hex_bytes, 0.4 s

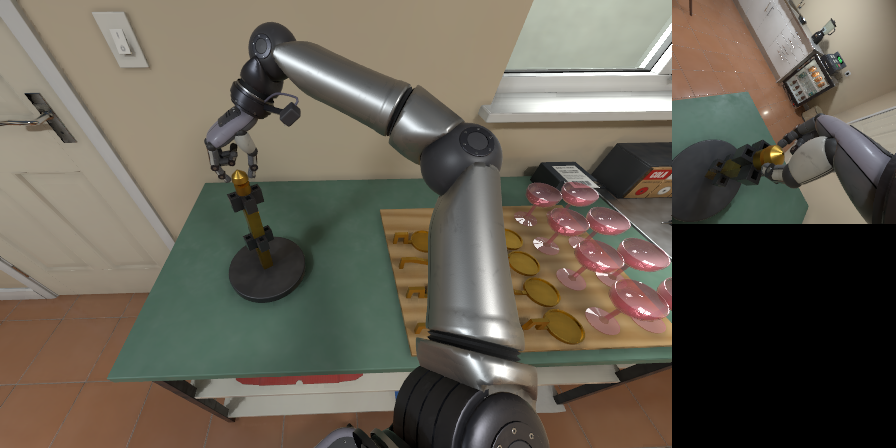R -174 278 390, 0 100 0, -94 0 -33, 18, tips 14 18 104, 12 59 105, 5 37 64, -8 34 56. Base. Head -37 46. Camera 576, 0 72 69, 100 0 0

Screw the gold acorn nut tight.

800800800800800800E4672086B8028C579A801800800800800800800800800800800800
